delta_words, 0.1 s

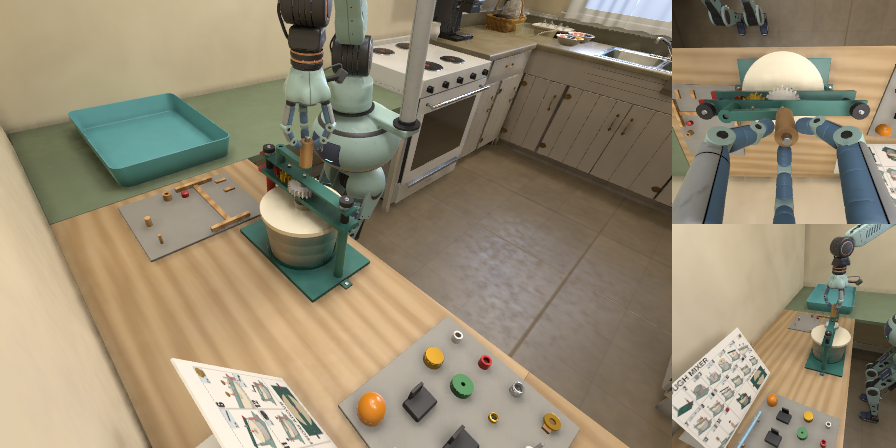R -39 335 671, 1 100 3, 22 3 -98, 30, tips 0 -21 147, 21 12 146, -20 12 147. Base. Camera 661, 5 64 76, 100 -7 0

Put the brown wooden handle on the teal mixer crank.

R left 5 up 26 away 2 cw 1 open 8t500495500i502501500m497501500 B500500500
